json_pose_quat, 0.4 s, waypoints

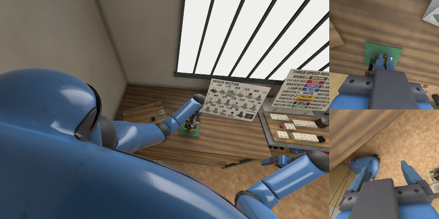R 452 -441 202, 0 0 -100, 0 -100 0, 94. L 572 74 109, 0 0 -100, 40 -92 0, 10. Base. Head 30 58. Camera 91 34 921, 46 27 -85, 50 -87 0
{"right": {"position": [0.452, -0.441, 0.202], "rotation": [0.000, -1.000, 0.000, 0.000], "gripper": 0.094}, "left": {"position": [0.572, 0.074, 0.109], "rotation": [0.001, 0.979, 0.205, 0.002], "gripper": 0.010}, "base": [0.000, 0.000, 0.000], "head": [0.523, 1.012]}

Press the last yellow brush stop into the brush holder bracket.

{"left": {"position": [0.572, 0.073, 0.110], "rotation": [-0.001, 0.979, 0.205, -0.003], "gripper": 0.021}, "head": [0.518, 1.011]}
